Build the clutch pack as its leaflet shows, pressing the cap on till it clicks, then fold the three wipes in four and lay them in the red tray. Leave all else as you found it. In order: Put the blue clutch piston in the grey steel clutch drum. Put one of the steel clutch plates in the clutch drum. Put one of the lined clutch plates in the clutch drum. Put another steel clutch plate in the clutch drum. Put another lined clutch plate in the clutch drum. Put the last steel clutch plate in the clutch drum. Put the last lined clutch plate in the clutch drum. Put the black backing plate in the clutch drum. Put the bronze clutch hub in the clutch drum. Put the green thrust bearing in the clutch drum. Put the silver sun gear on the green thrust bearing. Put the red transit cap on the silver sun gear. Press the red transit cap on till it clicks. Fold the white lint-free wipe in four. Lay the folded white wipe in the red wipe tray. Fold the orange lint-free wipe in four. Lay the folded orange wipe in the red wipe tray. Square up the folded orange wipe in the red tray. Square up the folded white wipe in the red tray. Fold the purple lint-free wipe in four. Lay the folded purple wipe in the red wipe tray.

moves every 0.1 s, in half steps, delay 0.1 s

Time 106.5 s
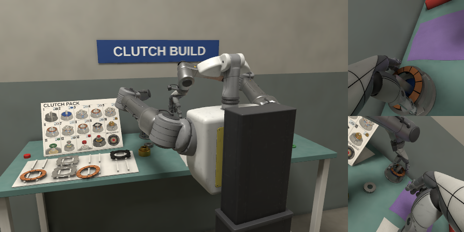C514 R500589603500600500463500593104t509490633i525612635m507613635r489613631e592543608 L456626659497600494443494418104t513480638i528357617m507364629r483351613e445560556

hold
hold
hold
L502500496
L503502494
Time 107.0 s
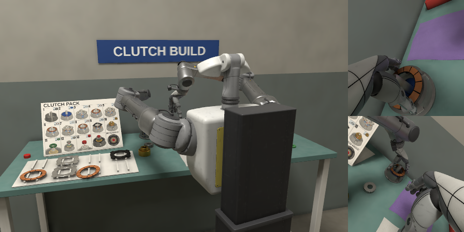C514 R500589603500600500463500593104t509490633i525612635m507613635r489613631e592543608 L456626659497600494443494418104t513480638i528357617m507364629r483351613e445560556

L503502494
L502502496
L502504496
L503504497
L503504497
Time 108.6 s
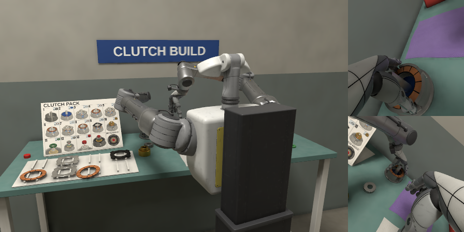C514 R500589603500600500463500593104t509490633i525612635m507613635r489613631e592543608 L456630659497600494443494418104t513481638i528358618m507363629r483351613e445562556

Lt500501500i500497498m500500499
Lt500501500i500496497m500500499r500498498
Lt498514498i499503502m500503499r502505503
Lt496526494i498511507m500507499r504514508
Lt496531491i498511506m500505498r504514507
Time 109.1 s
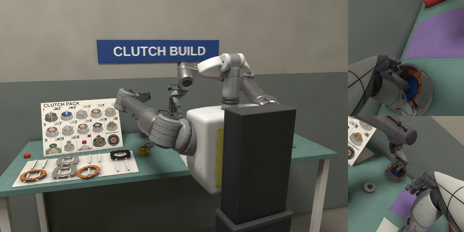C514 R500589603500600500463500593104t509490633i525612635m507613635r489613631e592543608 L456629659498600494443494418104t511494636i527361620m507367628r485356616e445562556

Lt496529491i498508502m500502496r503509502
Lt497524491i498502496m500497493r502499496
Lt498518490i498500493m500494492r502496493
Lt499514490i499495489m500491491r501495493
Lt499512491i500493491m500492493r500495494
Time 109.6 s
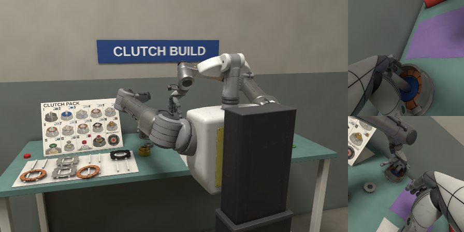C514 R500589603500600500463500593104t509490633i525612635m507613635r489613631e592543608 L456629659498600495443494418104t507524626i524364616m507365620r488361614e444562556

Lt499511491i500496498m500496496r500497497
Lt500504495i500500503m500500499r500500499
Li500502505r500502501
Lm500501501
hold
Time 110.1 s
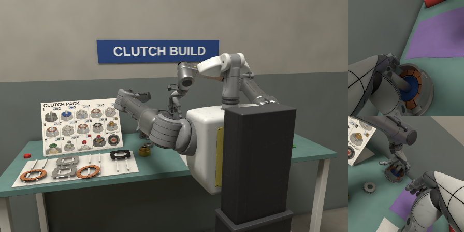C514 R500589603500600500463500593104t509490633i525612635m507613635r489613631e592543608 L456629659497600494443494418104t506538615i525360614m507360615r488359611e444562556

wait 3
L504492499t500496503i500504504m500504504r500503503
L506484503t501493506i500507506m500507506r500506506
L510470507t501490509i500510508m500510508r500509509
L511456509i500506505m500505505r500505504
L508438506t500498503i500505504m500505504r500505504
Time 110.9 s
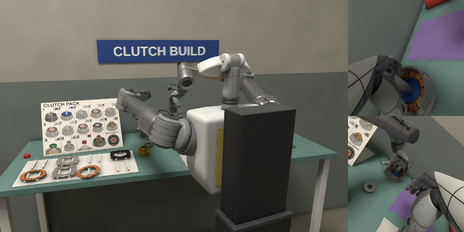C514 R500589603500600500463500593104t509490633i525612635m507613635r489613631e592543608 L457627660498600494443494418104t506532621i524367621m507367621r489365617e447561557

L504424496t500497502i500500501m500501500r500503502e521468505
L496426470t499496501i500503501m500502500
L491436445503498500500t500501499i500501501m500501501
L483462419504496499500t500499501m500499500r500501501
L482486403503496497500t499495502i500504502m500501500e417448416
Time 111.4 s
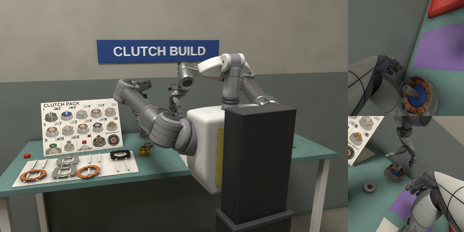C514 R500589603500600500463500593104t509490633i525612635m507613635r489613631e592543608 L456609654497600496444495417104t507525626i524372625m507371625r489371621e437545546

L483500398502496496500t500503498i501500500m500500501e428456416
L483502398502496496500t499501500i500501501m500501501e438462415
L481502399501496499500t500502499i500498499
L477500400501498499500
L470500402501498499500
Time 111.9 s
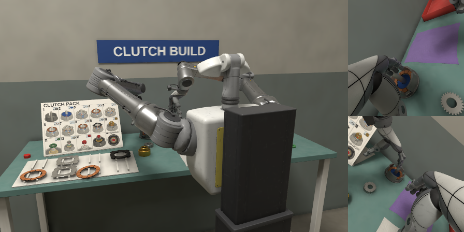C514 R500589603500600500463500593104t509490633i525612635m507613635r489613631e592543608 L451609631499600499447498415104t507525627i525373626m507372625r489371622e423535527

L463502406e461490421
L455504410499498499500e464496421
L451504414499498499500e465504423
L444504418e466512424
L440504422e471518426
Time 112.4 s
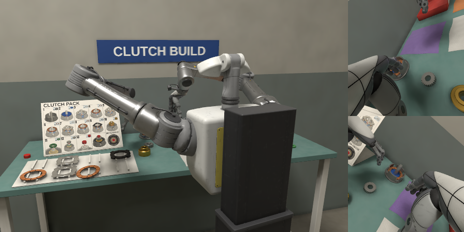C514 R500589603500600500463500593104t509490633i525612635m507613635r489613631e592543608 L439609604500600500449500414104t507526626i525372625m507372625r489371622e410532499

L437504425e475520430
L437506425e479520432
L435506424e483518430
L435506424
L435506424
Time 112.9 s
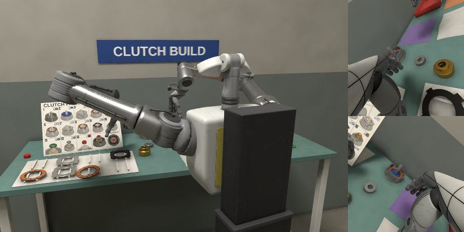C514 R500589603500600500463500593104t509490633i525612635m507613635r489613631e592543608 L421611585500600500449500414104t507526626i525372625m507372625r489371622e404537477

L438506424
L440506422
L441508421
L441508421497500503500
L441510421
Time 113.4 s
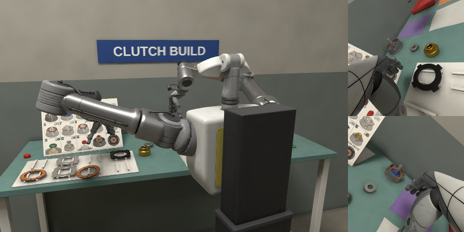C514 R500589603500600500463500593104t509490633i525612635m507613635r489613631e592543608 L405613564500600500449500414104t507526626i525372625m507372625r489371622e403542458

L441510421
L441508421
L441508421
L442508422
L442510422
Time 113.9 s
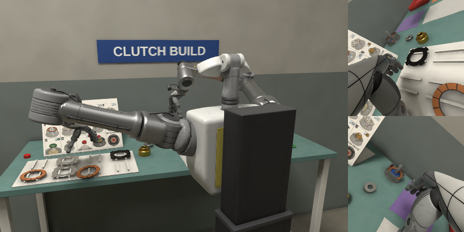C514 R500589603500600500463500593104t509490633i525612635m507613635r489613631e592543608 L388616543499600500449499414104t507526626i525372625m507372625r489371622e406545444

L444514424497500500500
L455528435
L466544453
L482550473
L496546490
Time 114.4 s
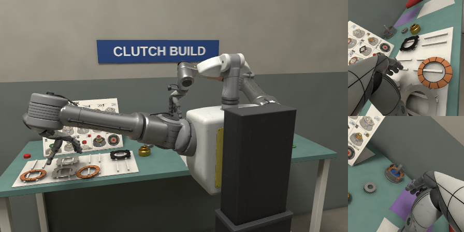C514 R500589603500600500463500593104t509490633i525612635m507613635r489613631e592543608 L375624527500600499449499414104t507526626i525372625m507372625r489371622e407547440

L501532499
L503518500
L504506499
hold
hold
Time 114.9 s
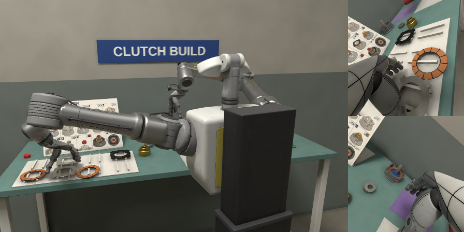C514 R500589603500600500463500593104t509490633i525612635m507613635r489613631e592543608 L375631527500600498449498414104t507526626i525372625m507372625r489371622e406547442

hold
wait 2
L503498500
L503498503
hold
hold
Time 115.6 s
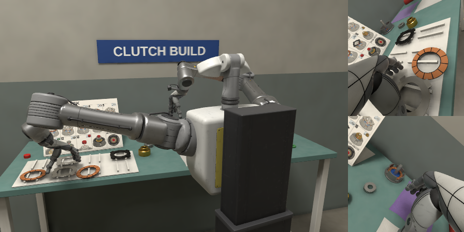C514 R500589603500600500463500593104t509490633i525612635m507613635r489613631e592543608 L375631527499600498449498414104t507526626i525372625m507372625r489371622e406547442

hold
L503498497
L503502497
L503506500
L503510500
L501516499
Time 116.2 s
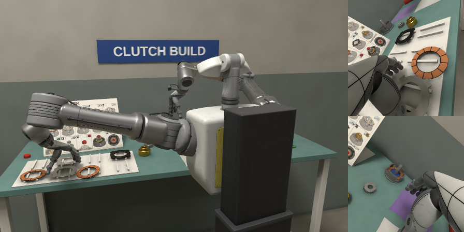C514 R500589603500600500463500593104t509490633i525612635m507613635r489613631e592543608 L375633527500600498449498414104t507526626i525372625m507372625r489371622e406547443

L501518499
L501516499
L501512499
L503506500
L503502500
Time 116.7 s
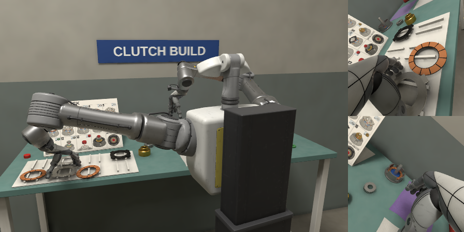C514 R500589603500600500463500593104t509490633i525612635m507613635r489613631e592543608 L375637527500600498449498414104t507526626i525372625m507372625r489371622e405548445

hold
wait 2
Lt500497502m500504504
Lt502486506m500509503
Lt501489505m501509503
Lt502486505m500506504
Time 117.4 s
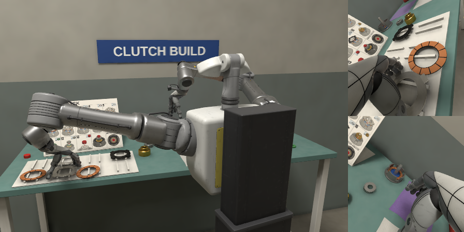C514 R500589603500600500463500593104t509490633i525612635m507613635r489613631e592543608 L375638527499600498449498414104t508518630i525372625m506378628r489371622e405548445

Lt503478506m500504504
Lt503476507m500510503
Lm500514502
Lt502484504m500518502
Lt502483504
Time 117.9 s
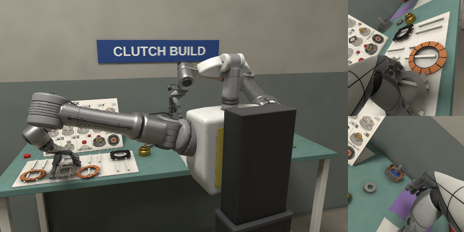C514 R500589603500600500463500593104t509490633i525612635m507613635r489613631e592543608 L375637527499600498449498414104t509511633i525372625m507375630r489371622e405548445

Lt502483504m500517503
L503502497m500516503
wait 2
L503498497
L503496497
L503494497
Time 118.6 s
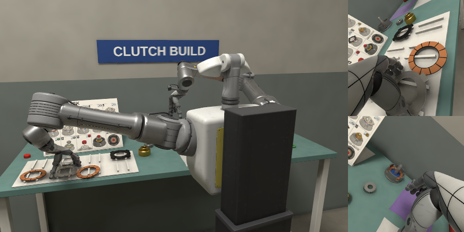C514 R500589603500600500463500593104t509490633i525612635m507613635r489613631e592543608 L375637527499600498449498414104t509511632i525372625m507376630r489371622e405548445

L504488499
L503482500
L503478500
L503480497
L503480497t501491502
